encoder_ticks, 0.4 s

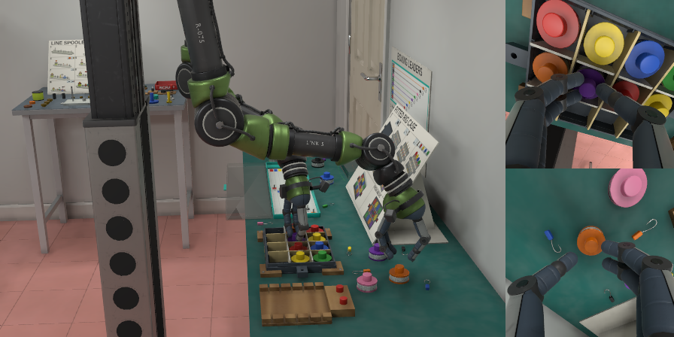R joints -3 1 80 -28 -50 -134, 520 -235 68, 0 0 -100, -86 50 0, 28, tips 0 -23 145, 12 22 147, -12 22 146. L joints -47 -9 87 23 -46 140, 303 -60 44, -1 4 -100, 25 -97 -4, 15, tips 0 16 145, 12 -15 147, -12 -16 146. Torso joints 814. Base. Camera 172 -1568 721, 2 95 -32, 100 -3 -3
2011,2063,2955,1733,1484,521,28,0,-23,145,12,22,147,-12,22,146,1512,1941,3039,2313,1526,3643,15,0,16,145,12,-15,147,-12,-16,146,814,0,0,2048

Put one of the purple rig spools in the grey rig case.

2011,2063,2955,1733,1484,520,28,0,-23,145,12,22,147,-12,22,146,1511,1938,3056,2307,1513,3652,22,0,22,145,12,-17,147,-12,-18,146,814,0,0,2048
